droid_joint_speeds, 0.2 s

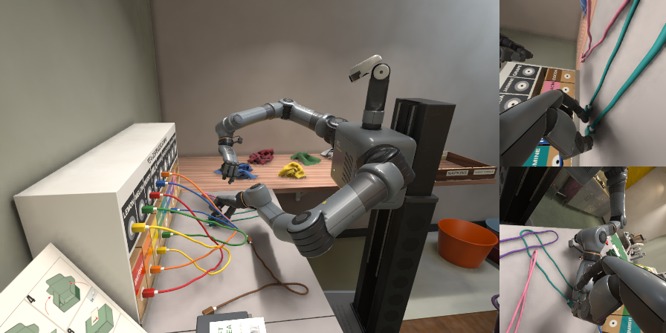R joints 88 72 -80 102 133 -62 -87, 561 -118 153, 28 8 -96, -47 88 -7, 13, tips 17 26 123, 25 66 125, 6 44 75, -13 41 67. L joints 57 40 -84 105 -6 -59 43, 605 -2 24, 65 27 -71, -55 81 -19, 12, tips 16 -27 123, 25 -66 125, 6 -43 75, -13 -40 67. Torso joints 554. Base. Camera 481 912 567, -1 -94 -33, -100 1 1

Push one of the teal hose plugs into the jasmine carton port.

[0.00, -0.01, 0.00, -0.02, 0.00, 0.00, -0.01, 0.86, 0.000, 0.000, 0.000, 0.000, 0.000, 0.000, 0.000, 0.000, 0.000, 0.000, 0.000, 0.000, -0.04, -0.03, -0.01, -0.09, -0.05, 0.06, 0.02, 0.88, 0.000, 0.000, 0.000, 0.000, 0.000, 0.000, 0.000, 0.000, 0.000, 0.000, 0.000, 0.000, 0.000, 0.000, 0.000, 0.00]
